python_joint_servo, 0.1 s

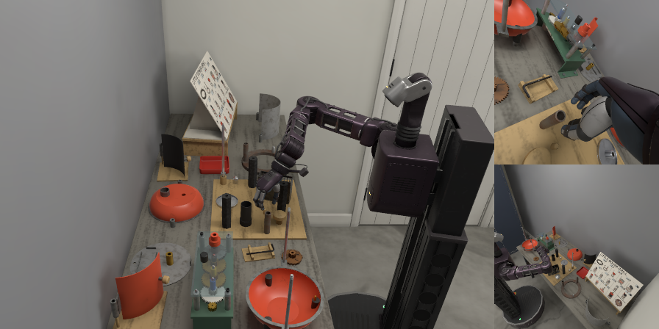R joints 96 27 -97 118 63 -60 57, 445 58 126, -1 1 -100, 73 69 -1, 37, tips 13 15 105, 20 64 106, 5 64 105, -8 33 55, -18 33 50. Torso joints 575. Base. Camera 310 1197 983, 15 -84 -52, -98 -20 3
arm.servo_j([1.669, 0.477, -1.690, 2.057, 1.096, -1.047, 0.989])
arm.gripper.move(0.037)
arm.move_thumb(0.013, 0.015, 0.105)
arm.move_index(0.020, 0.064, 0.106)
arm.move_middle(0.005, 0.064, 0.105)
arm.move_ring(-0.008, 0.033, 0.055)
arm.move_little(-0.018, 0.033, 0.050)
torso.move(0.575)
base.move(0.000, 0.000, 0.000)

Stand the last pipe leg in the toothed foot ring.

arm.servo_j([1.657, 0.446, -1.696, 2.059, 1.055, -1.066, 1.023])
arm.move_thumb(0.013, 0.014, 0.105)
arm.move_index(0.020, 0.065, 0.106)
arm.move_middle(0.005, 0.065, 0.105)
arm.move_little(-0.018, 0.033, 0.049)
